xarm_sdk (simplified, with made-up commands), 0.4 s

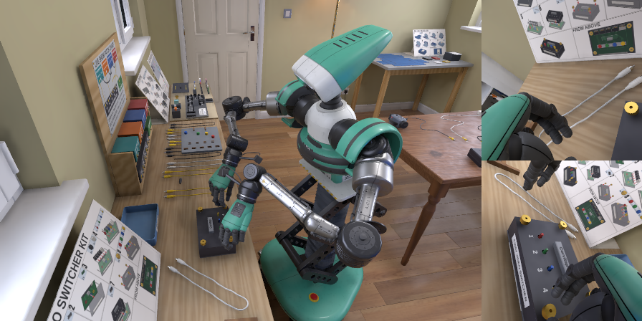R 454 -31 88, 1 1 -100, 81 58 1, 21, tips 15 29 124, 24 65 125, 6 65 125, -10 40 66, -22 39 59. L 503 178 114, 1 -1 -100, -80 -60 0, 22, tips 15 -28 124, 24 -65 125, 6 -66 125, -10 -40 66, -22 -39 59. Base. Camera 713 768 805, -31 -78 -54, -93 37 1
right.set_servo_cartesian([453.9, -31.1, 88.0, 179.1, 0.0, 125.7])
right.set_gripper_position(190)
right.move_thumb(14.7, 28.6, 124.3)
right.move_index(24.1, 65.2, 125.1)
right.move_middle(5.9, 64.9, 125.5)
right.move_ring(-9.8, 40.5, 65.8)
right.move_little(-21.7, 38.9, 59.3)
left.set_servo_cartesian([503.1, 177.5, 114.4, -179.8, -0.6, -53.3])
left.set_gripper_position(195)
left.move_thumb(14.8, -28.3, 124.3)
left.move_index(23.9, -64.9, 125.2)
left.move_middle(6.4, -65.7, 125.2)
left.move_ring(-10.3, -40.3, 65.6)
left.move_little(-21.6, -38.9, 59.2)
base.move(0.0, 0.0, 0.0)

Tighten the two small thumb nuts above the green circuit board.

right.set_servo_cartesian([454.0, -31.8, 86.8, 179.2, 0.2, 138.2])
right.move_thumb(14.6, 28.8, 124.3)
right.move_middle(5.9, 65.0, 125.5)
right.move_ring(-9.8, 40.5, 65.9)
right.move_little(-21.5, 38.9, 59.3)
left.set_servo_cartesian([488.7, 124.7, 99.3, -179.8, -0.6, -51.1])
left.set_gripper_position(191)
left.move_thumb(14.7, -28.4, 124.3)
left.move_middle(6.4, -65.2, 124.7)
left.move_ring(-10.4, -40.2, 65.6)
left.move_little(-21.2, -39.0, 59.2)
base.move(0.1, 0.1, 0.0)
